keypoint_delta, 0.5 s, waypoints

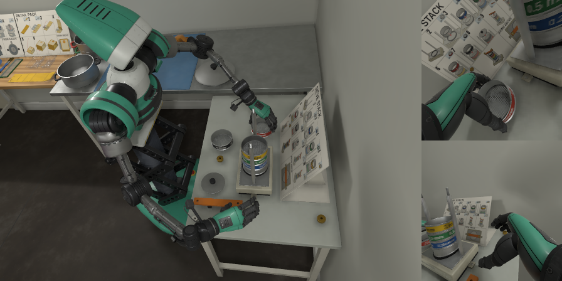R -39 941 485, 37 58 72, 90 -42 -12, 84, tips 15 -3 124, 21 96 125, 4 96 125, -12 96 121, -27 96 106. L 80 1060 943, 1 100 -1, -85 1 52, 96, tips 15 12 123, 21 -108 123, 4 -106 125, -13 -102 122, -28 -101 104. Base. Camera 1113, -12 76 64, 99 16 0

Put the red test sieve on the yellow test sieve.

R500500500504498499496502500t500500500m500500500r500500500l500501500 L384370410503500491497499508t500474504i499518505m500507501r500503501l500498500
